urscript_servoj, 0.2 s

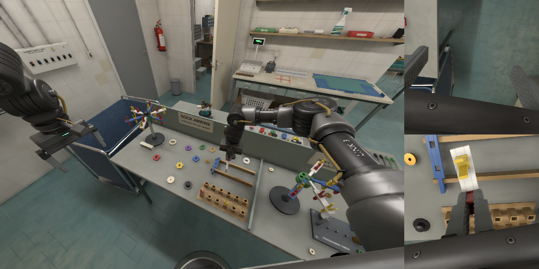R joints 87 22 -108 82 -70 0 -7, 569 -199 1021, 1 0 -100, -38 -93 0, 8. L joints 134 47 -126 119 -75 24 -151, 450 354 1269, 0 0 -100, -81 59 0, 110. Torso joints 925. Base. Camera 133 -7 1626, 72 -7 -69, -10 -99 0
servoj([1.5243, 0.3834, -1.8899, 1.4318, -1.2294, -0.0061, -0.1283]) # right
rq_move(236) # right
servoj([2.3468, 0.8259, -2.2026, 2.0753, -1.3111, 0.4271, -2.6321]) # left
rq_move(0) # left
set_torso([0.925])
set_base([0.000, 0.000, 0.0000])

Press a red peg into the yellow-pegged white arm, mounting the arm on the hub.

servoj([1.6487, 0.5085, -1.9565, 1.6889, -1.2184, 0.0261, -0.2650]) # right
rq_move(255) # right
servoj([2.3468, 0.8273, -2.2026, 2.0782, -1.3108, 0.4250, -2.6305]) # left
set_base([0.000, 0.000, -0.0003])
